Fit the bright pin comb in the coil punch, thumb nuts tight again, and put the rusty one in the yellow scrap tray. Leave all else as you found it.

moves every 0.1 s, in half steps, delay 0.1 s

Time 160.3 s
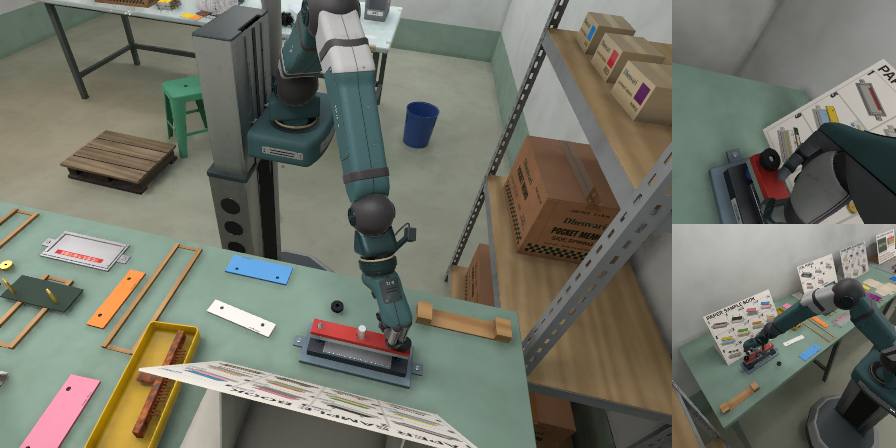C543 R534662350500600500532500405015t515526624i515567625m507544574e501551439

R509500476i500501500
R523500435
R535500438500498500500
R538502491500494500500
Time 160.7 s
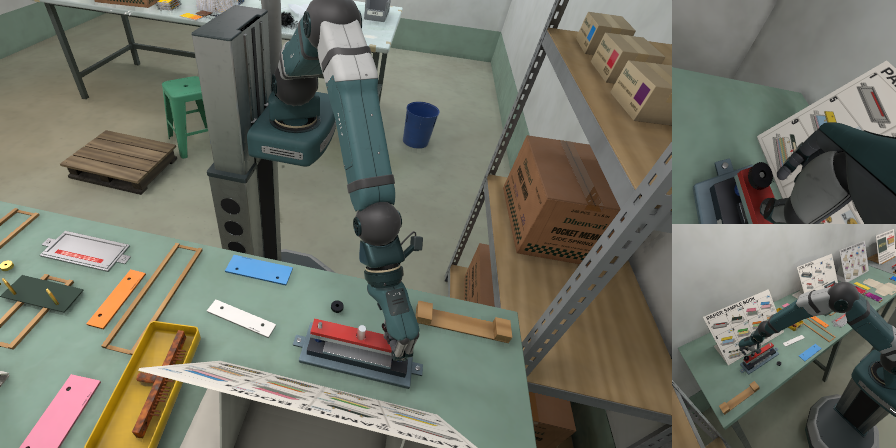C543 R538663341500600501532501405015t515526624i515567625m507544574e503557434

R542498525498492501500
R555498514497490499500
R543500518t508505500
R507500554500496500500t508511499
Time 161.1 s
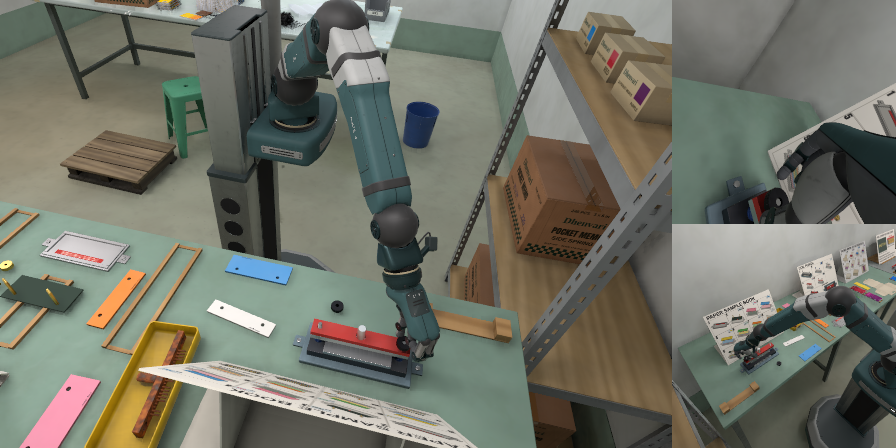C543 R547663346500600500538500408017t515523625i515567625m507544574e506557436

R471498557500500500500t503508499
R464496512500506500500t500502500
R459502477502510499500t498499500
R441504485502512499500
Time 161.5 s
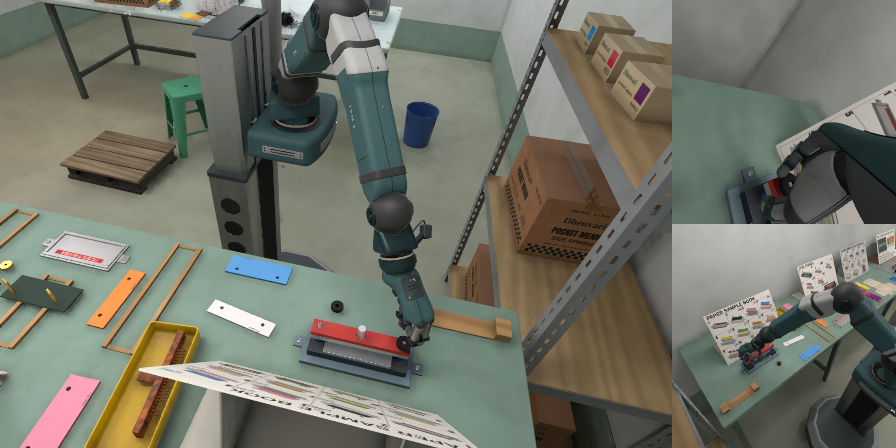C543 R542663350500600500536500407017t516527624i516573626m507544574e504553438

R445500486i499493499
R484498457500504500500i500488499
R527500444500498500500i500494499
R542506472501494502500i500499500
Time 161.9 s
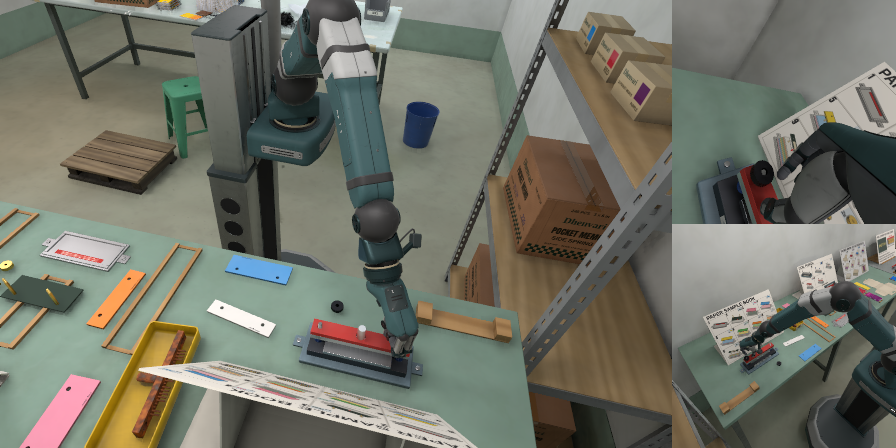C543 R538663342500600501532501405014t515526624i515566625m507544574e503557435

R545500506500492500500i500502500
R551498521499492498500
R540500530499494498500t510507500
R510500550t511513500
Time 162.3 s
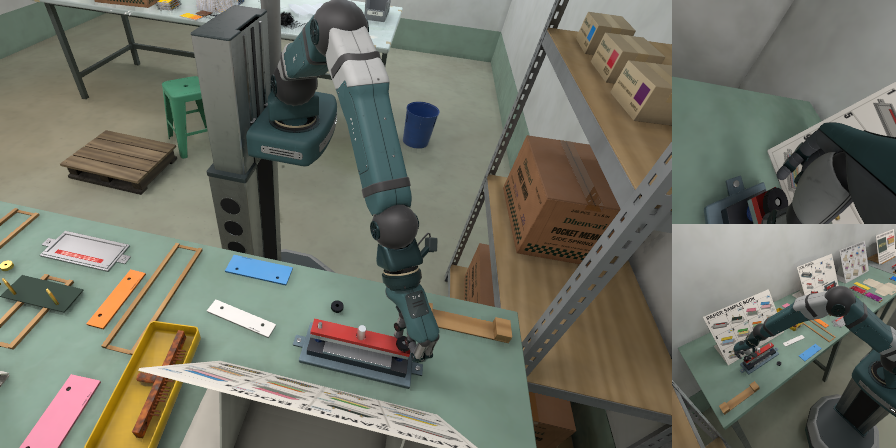C543 R547663347500600501538501407017t515524624i515568625m507544574e506557436

R475500551500500500500
R457498522500504500500t500501500
R452500491500508500500t498498500
R443502478500510500500
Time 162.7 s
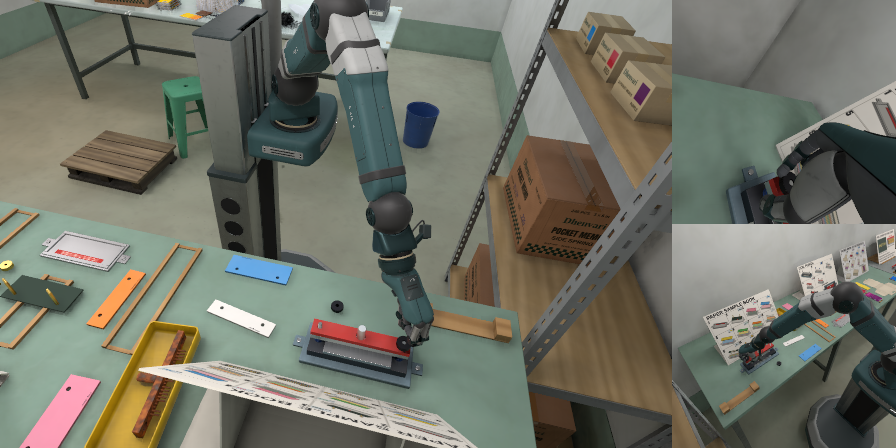C543 R543663351500600499536500407017t517527624i518573626m507544574e504552439

R446502463502510499500t498499500i497493499
R476502447i498485499
R519500450500500500500i500493499
R542502481500494500500i500499500
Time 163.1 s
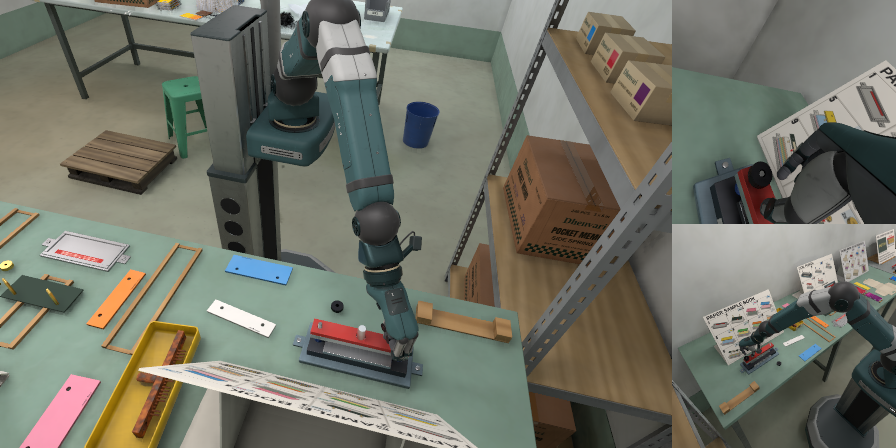C543 R539663341500600500533501406015t514525624i515566625m507544574e502557435

R548498509500492500500i500502500
R551498521500490500500t505502500
R542500534500492500500t512504500
R513500551t515511500
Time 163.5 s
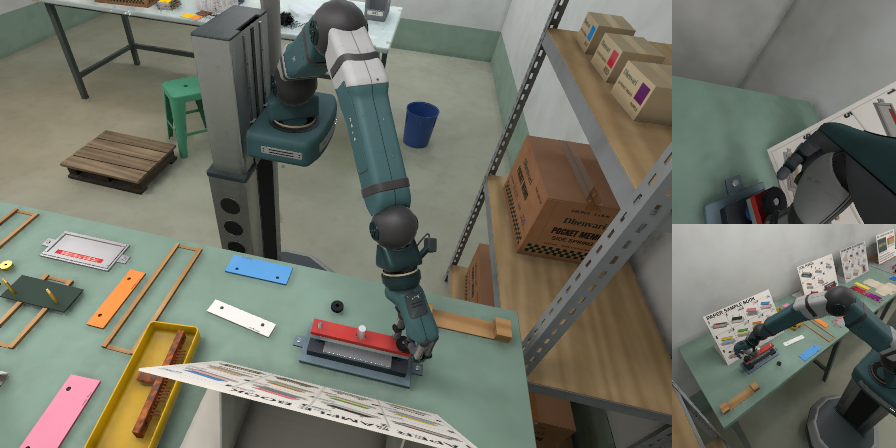C543 R547663346499600501538501408020t512520625i515568625m507544574e506557436

R476500548499502498500t506508499
R455498521499506498500t500502500
R452500491500508500500t497499500
R443502478503510501500
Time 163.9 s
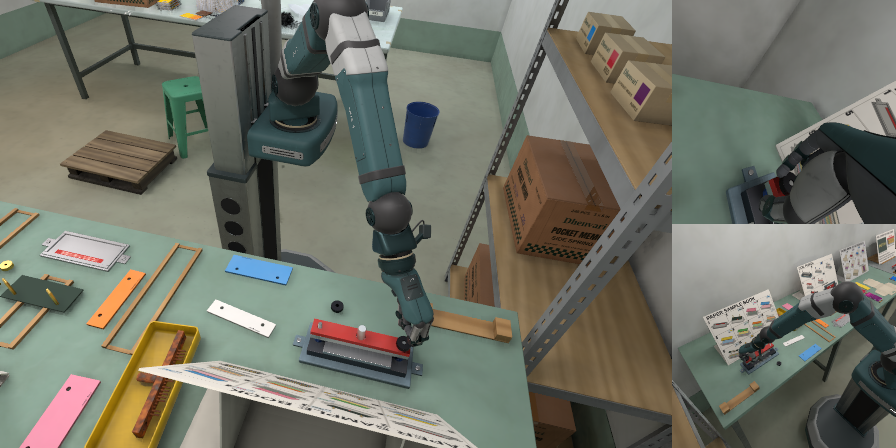C543 R543663352499600500536500407015t516526624i519570626m507544574e504552439

R444500460502510499500
R459502435i495495499
R497502444i498488498
R537500481500496500500i499497500
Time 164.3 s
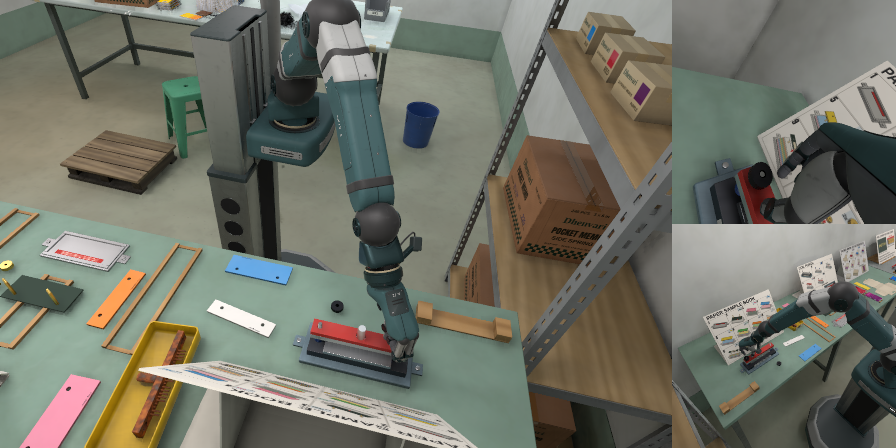C543 R538663341500600501532501405015t515526624i515567625m507544574e502557435

R540500506498494501500
R524498509500496500500i500501500
R513500505500498500500t510502501
Rt513503501
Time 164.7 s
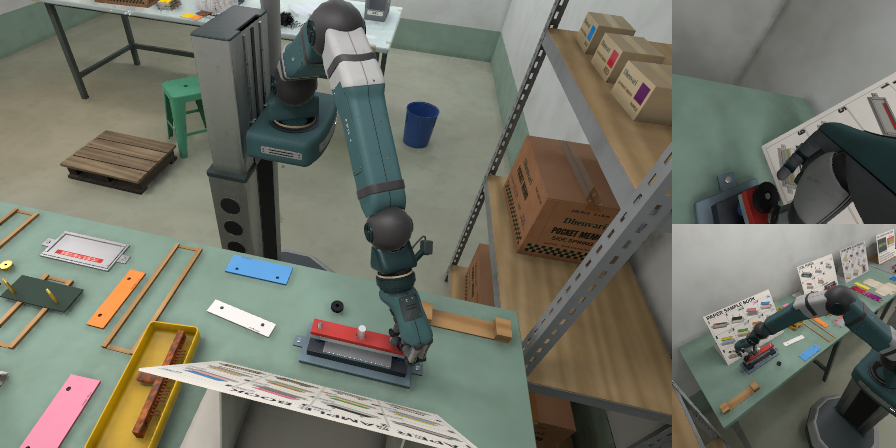C543 R542663343499600500536501407019t504522624i515567625m507544574e504557435

Rt516505500
R516500506t519507500
R536500512500496500500t521508500
R539484513500494500500t522505499i500507500
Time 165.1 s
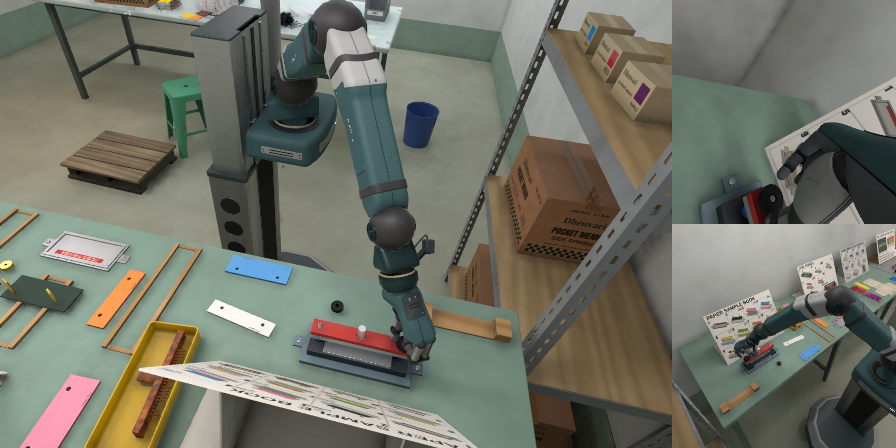C543 R547662345499600500538500408018t520523625i515568625m507544574e506557435

R518462505t512506498
R482452517499502498500t496496500
R449460543499506498500t490495501
R430480563500508500500t490496501
